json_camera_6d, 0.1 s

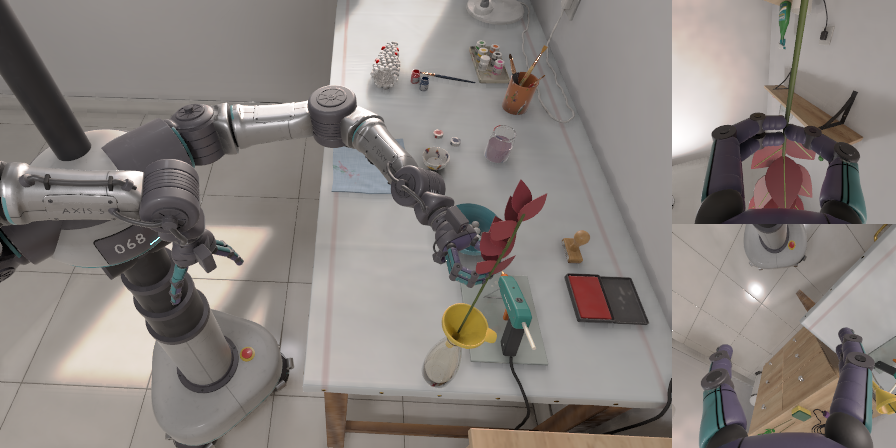R -180 73 628, 0 60 80, 74 -54 41, 83, tips 0 -50 96, 8 49 97, -8 49 97. L 194 71 574, 42 72 -55, 91 -32 28, 0, tips 0 6 85, 8 -4 85, -8 -4 85. Camera 869, 0 -60 -80
{"right": {"position": [-0.180, 0.073, 0.628], "rotation": [-0.675, -0.590, 0.444, 0.738, -0.537, 0.408], "gripper": 0.083, "thumb": [0.000, -0.050, 0.096], "index": [0.008, 0.049, 0.097], "middle": [-0.008, 0.049, 0.097]}, "left": {"position": [0.194, 0.071, 0.574], "rotation": [-0.031, 0.616, 0.787, 0.906, -0.316, 0.283], "gripper": 0.000, "thumb": [0.000, 0.006, 0.085], "index": [0.008, -0.004, 0.085], "middle": [-0.008, -0.004, 0.085]}}

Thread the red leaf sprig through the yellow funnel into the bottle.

{"right": {"position": [-0.180, 0.073, 0.628], "rotation": [-0.675, -0.590, 0.444, 0.738, -0.538, 0.408], "gripper": 0.083, "thumb": [0.000, -0.050, 0.096], "index": [0.008, 0.049, 0.097], "middle": [-0.008, 0.049, 0.097]}, "left": {"position": [0.194, 0.082, 0.590], "rotation": [-0.031, 0.616, 0.787, 0.905, -0.316, 0.283], "gripper": 0.000, "thumb": [0.000, -0.009, 0.070], "index": [0.008, 0.009, 0.075], "middle": [-0.008, 0.009, 0.075]}}
